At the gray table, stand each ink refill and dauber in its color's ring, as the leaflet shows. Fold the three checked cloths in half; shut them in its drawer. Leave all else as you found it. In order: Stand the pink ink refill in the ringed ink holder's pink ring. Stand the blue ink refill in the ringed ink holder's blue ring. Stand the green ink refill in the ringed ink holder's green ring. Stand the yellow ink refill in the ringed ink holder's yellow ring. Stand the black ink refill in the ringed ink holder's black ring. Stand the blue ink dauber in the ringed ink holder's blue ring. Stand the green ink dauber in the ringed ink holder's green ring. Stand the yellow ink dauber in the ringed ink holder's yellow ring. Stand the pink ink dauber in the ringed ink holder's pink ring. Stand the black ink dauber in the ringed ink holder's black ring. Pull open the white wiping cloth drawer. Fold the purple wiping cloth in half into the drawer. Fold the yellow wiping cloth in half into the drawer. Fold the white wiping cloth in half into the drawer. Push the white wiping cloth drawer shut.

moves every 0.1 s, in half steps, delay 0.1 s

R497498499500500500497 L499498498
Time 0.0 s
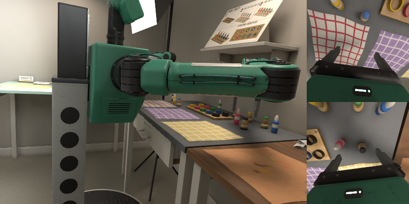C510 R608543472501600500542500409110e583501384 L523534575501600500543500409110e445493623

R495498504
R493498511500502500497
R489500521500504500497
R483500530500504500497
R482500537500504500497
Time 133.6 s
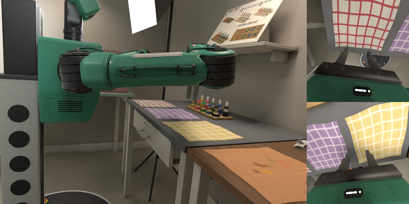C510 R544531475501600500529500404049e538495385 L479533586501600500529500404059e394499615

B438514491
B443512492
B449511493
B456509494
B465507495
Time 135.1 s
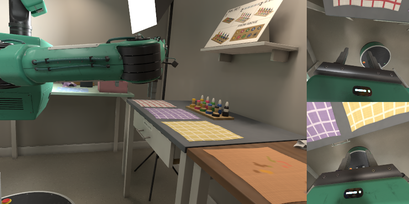C510 R500531462501600500525500403049e491495372 L440533576501600500525500403059e357499608

R490506502499488496500
R485512506496480495500
R483516506493474494500
R482516509493470492500
R480516510494470489497
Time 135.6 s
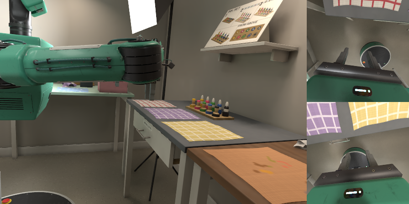C510 R498534463504600497538495407049e491496374 L441533576501600500525500403059e357499608

R478518510494470489500
R480518510495470491500
R480518510493468492500
R480518510493468492500
R480518510495468491500
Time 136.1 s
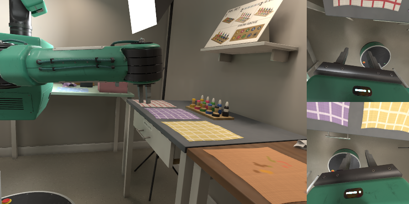C510 R494539466513599494559487420046e492497379 L441533576501600500525500403059e357499608

R482518509495470491500
R480518510493470492500e501498521
R480518510493470492497e501494519
R480516510495468491500
R481516512495468491500
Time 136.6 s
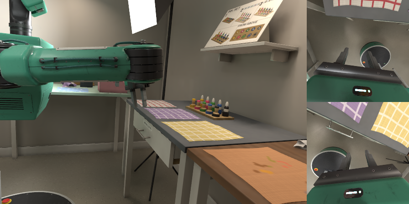C510 R489544470523597492578477442046e493497384 L441533576501600500525500403059e357499608

R481518512495470491500
R481520512495470491500
R482520513494468489500
R483522513494468489497
R486526514494470489500
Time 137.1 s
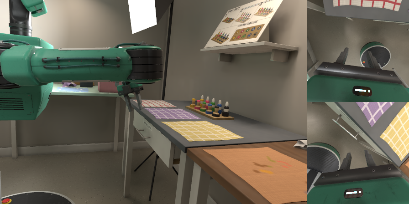C510 R484550474534594495590466472043e493497389 L441533576501600500525500403059e357499608

R489528515496470489495
R489532517496470489500
R493534520498470488500
R500542523499470487500
R505548526501472485495e501516515
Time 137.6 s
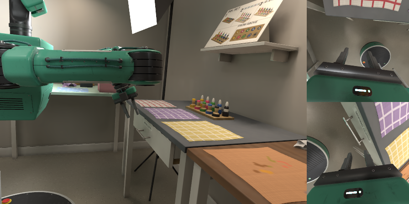C510 R481557478544590500590457497038e493500394 L441533576501600500525500403059e357499608

R512556527503472484500e499522515
R516560530503472484500e500528517
R517558528503476484500
R514550525503480486497
R511540517503484490500
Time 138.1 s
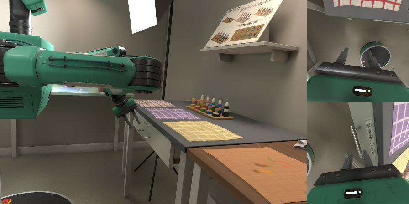C510 R484572486554583513581444519033e493506398 L441532576501600500525500403059e357498608

R507522512502488493500
R502508506
hold
hold
R504502499
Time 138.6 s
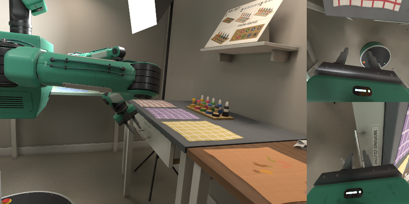C510 R486579490558579520574439527030e493509399 L441533576501600500525500403059e357498608

R506506500502500499500
R511510502
R512514504
R515518505502502499500
R515518505
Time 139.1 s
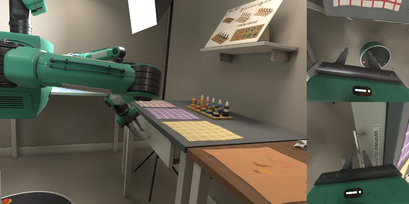C510 R489582491558579521574438526030e493511399 L441533576501600500525500403059e357498608

R512516504
R511514502
R509510501
R504504500
hold
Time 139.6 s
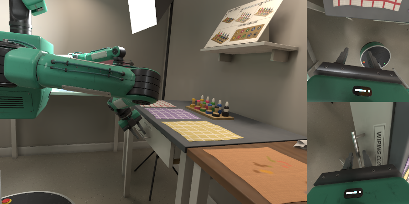C510 R492587492558579521574438526030e493514400 L441533576501600500525500403059e357498608

R499500498
hold
hold
R499498498500500500492
hold
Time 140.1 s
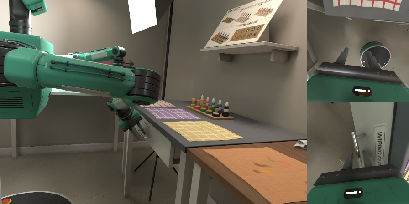C510 R492587492558579521574438526030e493514400 L441533576501600500525500403059e357498608

R499498498500500500492
hold
R499498498500500500493
hold
R497498499501500502496
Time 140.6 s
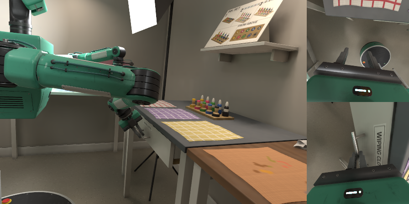C510 R493587492558579521574438526010e493514400 L441533576501600500525500403059e357498608

hold
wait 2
R497498497
R492498495
R487498494
R485498493
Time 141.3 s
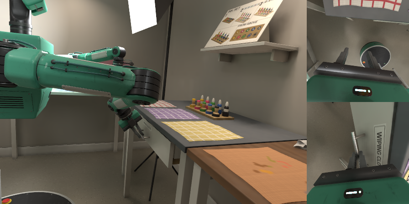C510 R492587492558579520574439526010e493514400 L441533576500600500525500403059e357498608

R485498493
R487498494
R487498494
R487498494
R485498493
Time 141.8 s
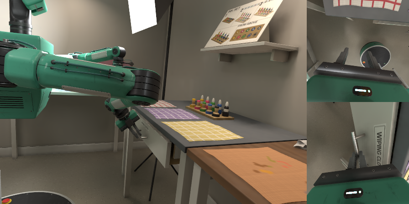C510 R489587491558579521574438526010e493514400 L441533576501600500525500403059e357498608

R486498492
R487498494
R487498494
R487498494
R487498494
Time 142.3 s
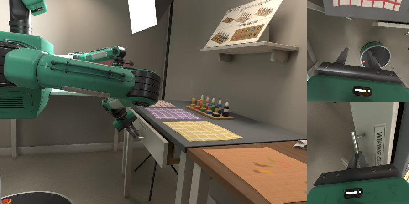C510 R486587490558579521574438526010e493515400 L441533576501600500525500403059e357498608

R486498492
R485498493
R486498492
R487498494
R487498494
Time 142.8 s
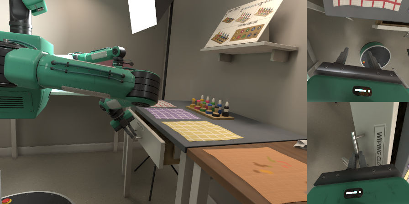C510 R483587489558579521574438526010e492516400 L441533576501600500525500403059e357498608

R487498494
R486498492
R486498492
R486498492
R487498494
